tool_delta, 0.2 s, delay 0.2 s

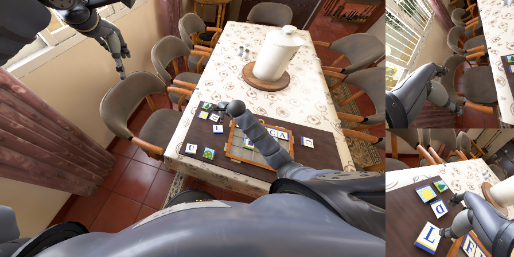R 154 587 454, -1 100 2, -4 -2 100, 70, tips 15 4 124, 24 89 125, 7 90 125, -10 40 66, -21 40 60. L -216 232 388, 0 100 0, 18 0 -98, 96, tips 15 12 123, 21 -106 124, 4 -106 125, -13 -107 122, -28 -104 102. Base. Camera 653, 0 84 54, 100 0 0

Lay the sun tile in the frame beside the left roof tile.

R569538515502499535499t500500500i500500500m500500500r500500500l499500500 L500500500500500500500 B500500500
